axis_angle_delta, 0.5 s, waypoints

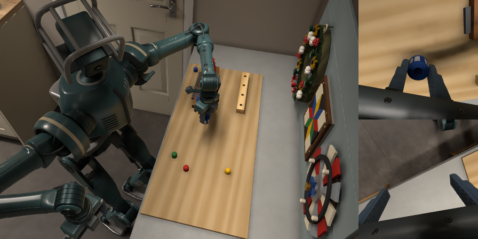R 291 -389 239, 0 0 -100, 0 100 0, 110. L 375 244 123, 0 0 -100, 22 98 0, 34. Base. Camera 660 -532 1121, -30 56 -78, 88 48 0

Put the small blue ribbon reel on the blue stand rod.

right position: 0.0 0.0 0.1; rotation: -0.89 -0.21 -0.41 0.1
left position: -8.6 16.6 4.1; rotation: 0.37 0.93 0.02 0.6; gripper: 0.0
base: 0.0 0.0 0.0
